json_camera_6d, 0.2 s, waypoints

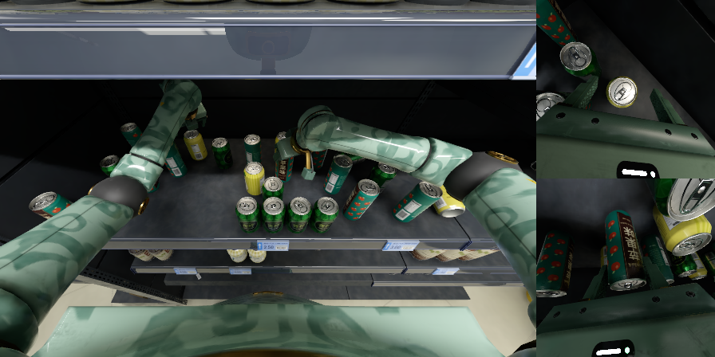R 56 -77 573, -24 13 96, -91 32 -27, 57. L -289 -186 654, -33 16 93, 82 -44 37, 92. Base. Head 0 50. Camera 524, 0 -64 -77
{"right": {"position": [0.056, -0.077, 0.573], "rotation": [0.340, 0.940, -0.037, -0.908, 0.317, -0.273], "gripper": 0.057}, "left": {"position": [-0.289, -0.186, 0.654], "rotation": [-0.471, -0.882, -0.013, 0.818, -0.443, 0.366], "gripper": 0.092}, "base": [0.000, 0.000, 0.000], "head": [0.001, 0.873]}

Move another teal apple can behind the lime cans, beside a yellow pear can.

{"right": {"position": [0.056, -0.071, 0.579], "rotation": [0.339, 0.940, -0.036, -0.908, 0.317, -0.273], "gripper": 0.047}, "left": {"position": [-0.290, -0.167, 0.674], "rotation": [-0.469, -0.883, -0.016, 0.818, -0.441, 0.370], "gripper": 0.092}, "base": [0.001, 0.000, 0.000], "head": [-0.002, 0.872]}
